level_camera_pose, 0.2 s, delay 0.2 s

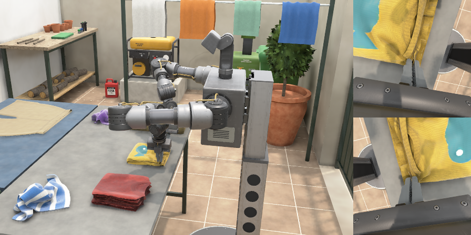R -45 880 1814, -9 96 -25, -98 -4 19, 2. L -72 883 1663, 1 96 26, 99 4 -16, 4. Base. Camera 923, 1 37 93, 100 -1 0
R489720704491596475402496519002 L482721666501596526599504484004 B500500500

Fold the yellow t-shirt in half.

R489721704491596475402496519001 L482721666500596526599504484003
